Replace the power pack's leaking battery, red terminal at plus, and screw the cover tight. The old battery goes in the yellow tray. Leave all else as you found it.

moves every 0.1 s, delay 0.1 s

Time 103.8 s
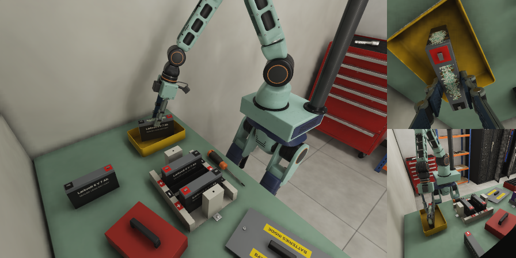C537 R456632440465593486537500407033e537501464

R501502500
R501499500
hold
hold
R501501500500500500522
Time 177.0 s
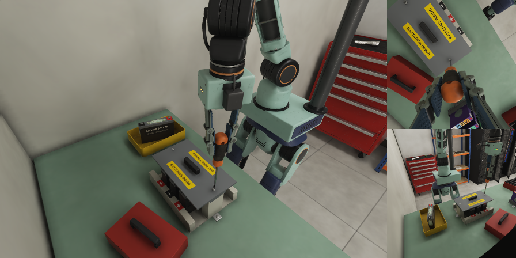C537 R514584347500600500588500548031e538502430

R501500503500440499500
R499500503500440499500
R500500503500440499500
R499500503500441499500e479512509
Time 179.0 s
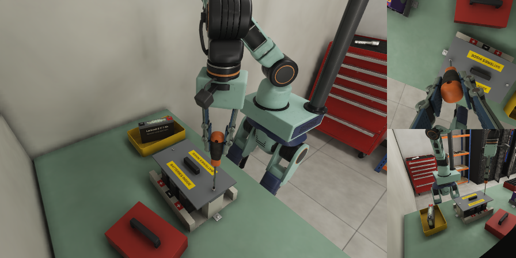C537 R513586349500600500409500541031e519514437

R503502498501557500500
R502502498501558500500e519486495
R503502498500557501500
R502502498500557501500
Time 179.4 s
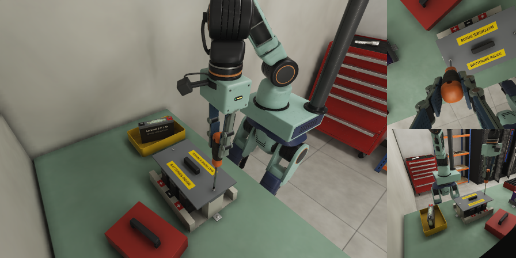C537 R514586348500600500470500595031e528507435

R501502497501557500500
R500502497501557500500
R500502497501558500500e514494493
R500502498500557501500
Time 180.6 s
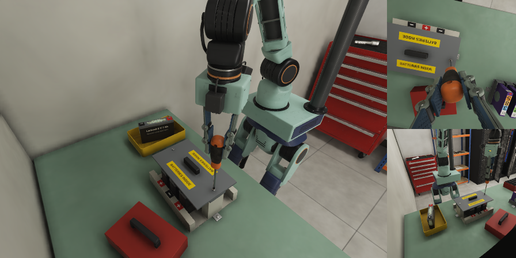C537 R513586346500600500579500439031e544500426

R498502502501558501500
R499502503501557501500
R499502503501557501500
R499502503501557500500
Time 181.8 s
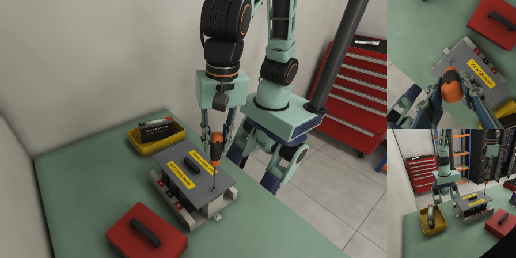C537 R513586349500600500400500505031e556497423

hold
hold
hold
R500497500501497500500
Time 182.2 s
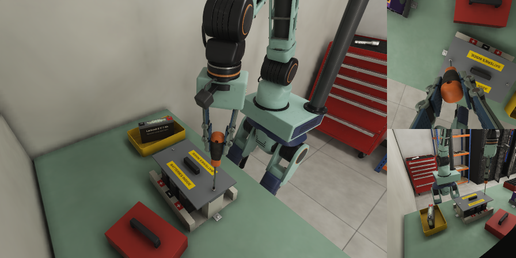C537 R513586349500600500403500524031e556497423

R499494500501491500500
R498494500500471499500
R497497499499451499500
R497499499500441499500
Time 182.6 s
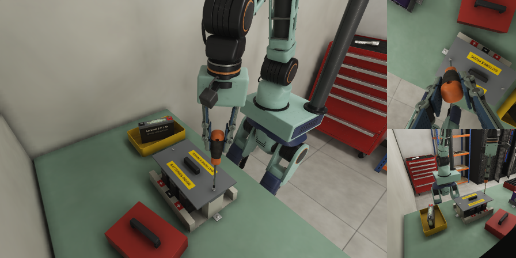C537 R513584349500600500400500494031e555497423

R498500498500441500500e490502504
R499500497499441500500
R499500497499439499500
R500500497500439499500
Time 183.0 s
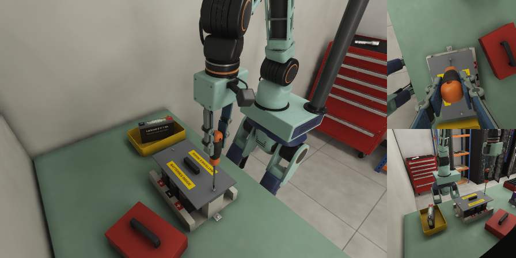C537 R512584348500600500441500419031e551498425

R500500497500440499500
R501499497500441500500
R502499497499440500500
R502500498500439499500
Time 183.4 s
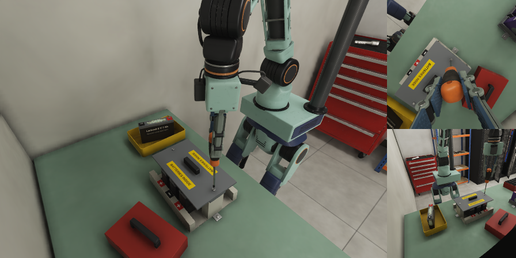C537 R512584347500600500527500404031e548499426

R502501499500439499500e488504505
R502500499500440499500
R503499500500440499500
R504500500500439499500
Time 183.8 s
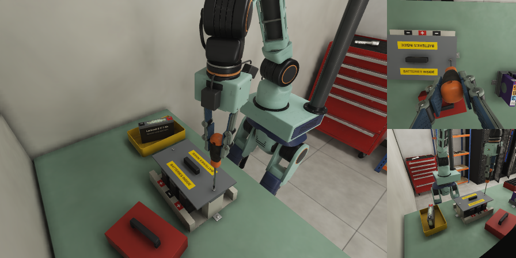C537 R513584346500600500592500461031e543500427

R503501501499440500500
R503500502499439500500e488503508
R502499502500440499500
R501500502500440499500
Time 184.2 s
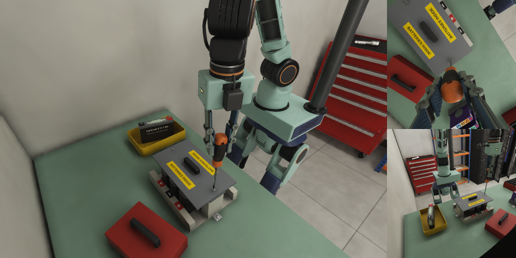C537 R514584347500600500588500548031e538502430

R501500502500439499500
R501500504500440500500
R500500503500441500500e482509509
R499500503500441499500
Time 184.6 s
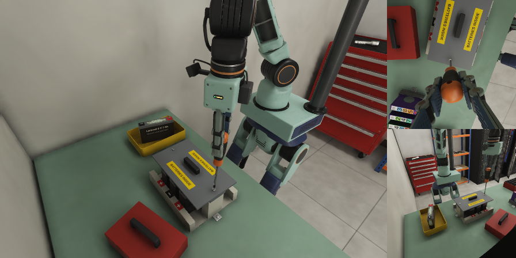C537 R515584348500600500517500599031e532505434

R498500503500440499500
R498500502499440499500
R498500501500440499500
R497500501500440499500e476519503
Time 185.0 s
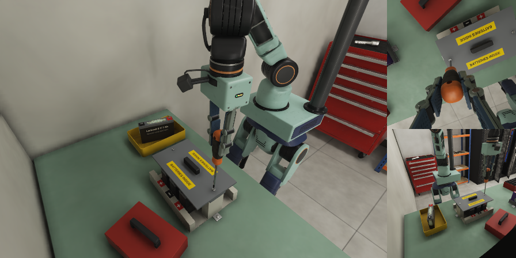C537 R514584349500600500433500575031e523511436

R497501500500445499500
R498503500500465500500
R500505500500486500500
R501505500
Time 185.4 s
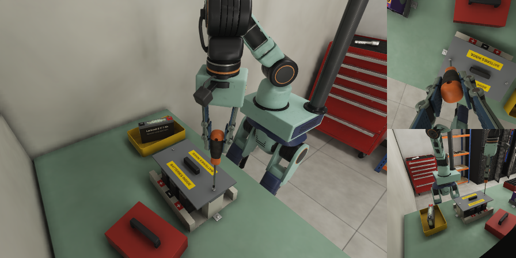C537 R513585349500600501402500519031e517516437

R500504500
hold
hold
R501502500500524500500
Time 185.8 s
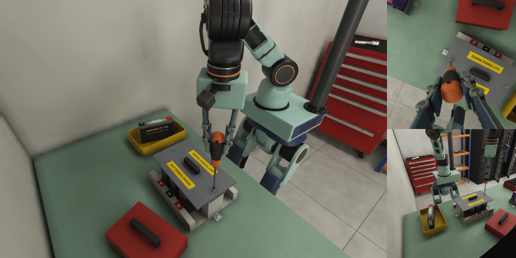C537 R513586349500600500402500519031e516516437

R502502500500547500500
R503502499500556501500
R504502498501558501500e520485496
R503502498501558501500
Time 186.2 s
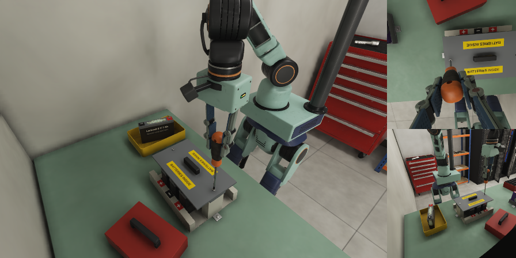C537 R514586349500600500441500581031e524509436

R502502498500558500500
R501502498500557500500
R501502497501556500500
R501502497501557500500
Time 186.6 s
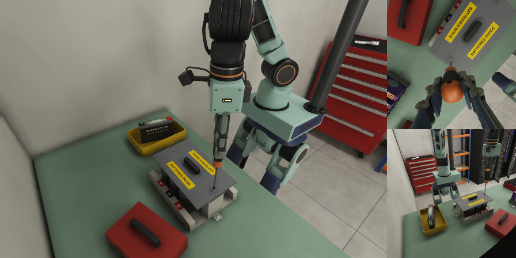C537 R514586348500600500521500598031e532504433

R500502497501558501500
R500502497501557501500e512495493
R499502497501558500500
R498502498500556500500
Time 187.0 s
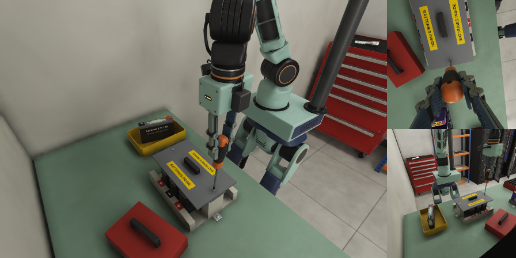C537 R514586346500600500588500548031e538502430

R498502499500556500500
R498502499500557500500
R497502499501557500500
R497502500501557500500
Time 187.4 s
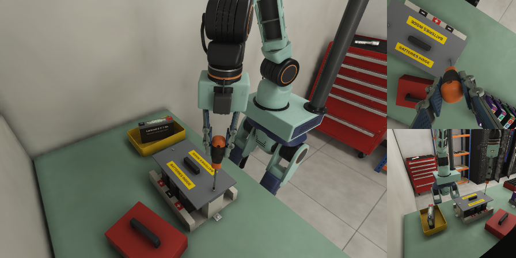C537 R513586346500600500594500467031e543500427

R498502501501557501500
R498502502500557501500e507498497
R498502502500557501500
R498502502501557500500
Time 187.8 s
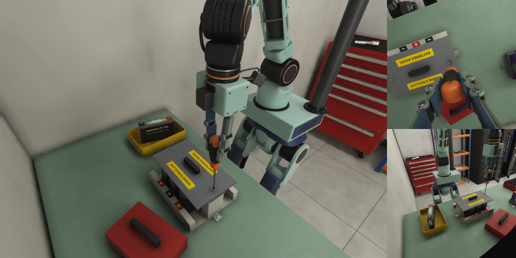C537 R512586347500600499538499408031e547499426

R499502502501558500500
R500502503501557501500
R500502504500558501500
R501502503500558501500
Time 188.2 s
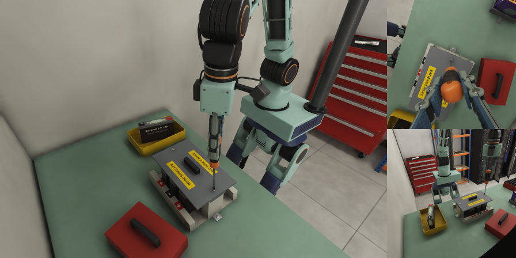C537 R512586348500600499456499410031e551498424

R501502502501557500500
R502502502501557500500
R502502502501558501500
R503502502501558501500e505498499
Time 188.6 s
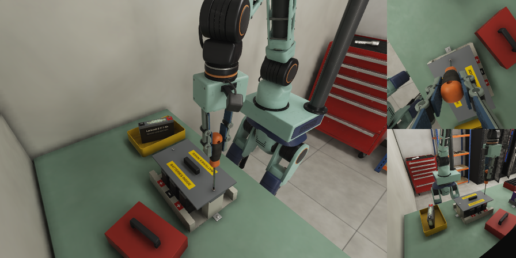C537 R512586349500600500403500474031e554497423

R503502501501552500500
R501502501500534500500
hold
hold
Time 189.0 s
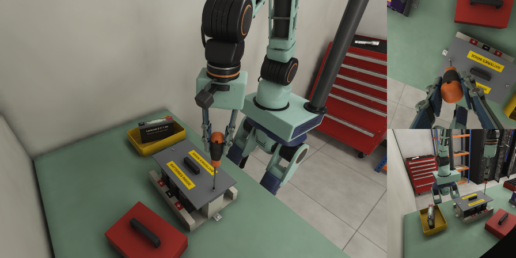C537 R513586349500600499403500524031e556497423

hold
R500497500501497500500
R500494500501491500500
R499494500500471500500
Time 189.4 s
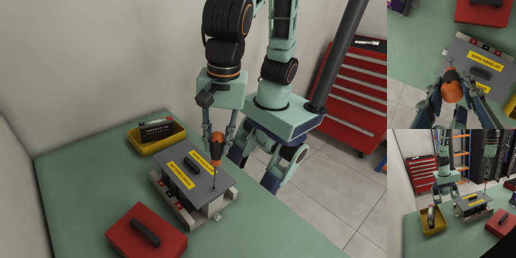C537 R513585349500600500402500518031e556497423

R497497499499451499500
R497499498500441499500
R497500498500440500500
R499500497500441500500
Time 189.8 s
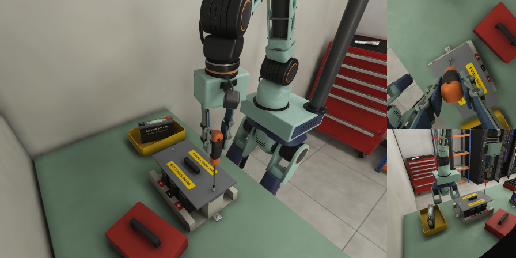C537 R512584348500600500418500443031e553497424

R499500497500440499500
R499500497500439499500
R500500498499440499500e489503505
R502499498499441499500
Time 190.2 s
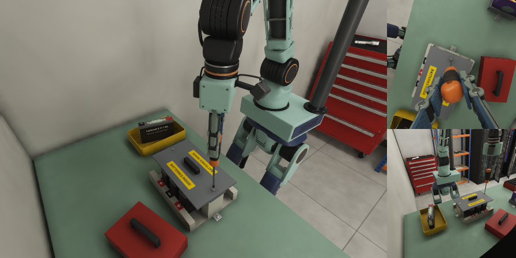C537 R512584347500600500493500400031e549498425

R501500498500439500500
R502500497500440500500
R503500498500439499500
R503500499500440499500
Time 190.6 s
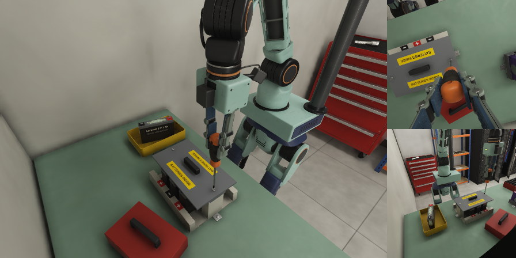C537 R513584346500600500575500434031e546499426

R503500499500441499500
R503500500500440500500e488503507
R503500501500440499500
R502500502500440499500
